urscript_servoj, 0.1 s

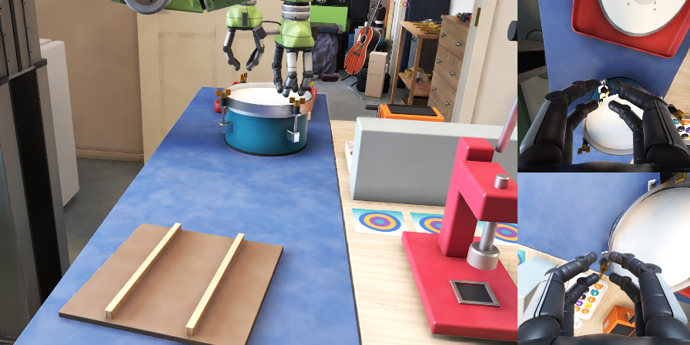R joints -9 23 42 41 130 135 24, 613 -113 168, 0 0 -100, -42 91 0, 15, tips 18 -16 147, 18 15 147, -18 16 146, -18 -15 146. L joints -12 -20 80 49 125 140 -35, 483 111 169, 1 0 -100, 99 12 1, 16, tips 18 16 147, 18 -16 146, -18 -16 147, -18 16 147. Torso joints 835. Base. Camera 625 -1258 459, -6 92 -40, 100 8 4
servoj([-0.1583, 0.4028, 0.7361, 0.7193, 2.2641, 2.3543, 0.4198]) # right
rq_move(225) # right
set_thumb([0.018, -0.016, 0.147]) # right
set_index([0.018, 0.015, 0.147]) # right
set_middle([-0.018, 0.016, 0.146]) # right
set_ring([-0.018, -0.015, 0.146]) # right
servoj([-0.2151, -0.3434, 1.3995, 0.8603, 2.1883, 2.4520, -0.6130]) # left
rq_move(224) # left
set_thumb([0.018, 0.016, 0.147]) # left
set_index([0.018, -0.016, 0.146]) # left
set_middle([-0.018, -0.016, 0.147]) # left
set_ring([-0.018, 0.016, 0.147]) # left
set_torso([0.835])
set_base([0.000, 0.000, 0.0000])

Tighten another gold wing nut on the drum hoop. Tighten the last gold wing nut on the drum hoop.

servoj([-0.1451, 0.4131, 0.7997, 0.5992, 2.3109, 2.2816, -0.0646]) # right
rq_move(224) # right
set_index([0.018, 0.016, 0.146]) # right
servoj([-0.2300, -0.3391, 1.3193, 0.9736, 2.1178, 2.5395, -0.1470]) # left
set_index([0.018, -0.015, 0.146]) # left
set_middle([-0.018, -0.015, 0.147]) # left
set_ring([-0.018, 0.016, 0.146]) # left
set_torso([0.837])
set_base([0.000, 0.000, -0.0001])
